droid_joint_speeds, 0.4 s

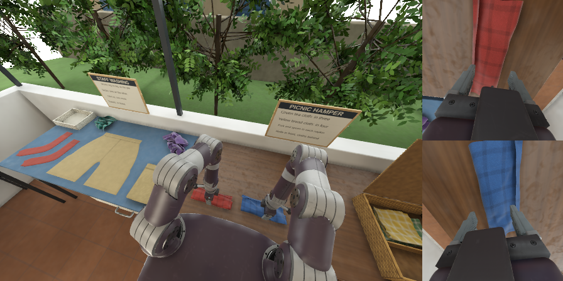R joints 7 62 22 108 1 -13 -96, 337 -223 65, 0 -1 -100, 100 -3 0, 76. L joints -17 45 52 86 -2 -3 -73, 334 106 66, 0 0 -100, -100 3 0, 76. Torso joints 882. Base. Head 15 48. Camera 19 20 956, 64 17 -74, 26 -97 0

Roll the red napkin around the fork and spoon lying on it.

[-0.01, 0.25, 0.02, -0.23, -0.01, -0.04, 0.02, 0.27, -0.03, 0.30, 0.01, -0.24, 0.16, -0.08, -0.13, 0.25, 0.000, 0.000, 0.000, 0.000, 0.00, 0.00]
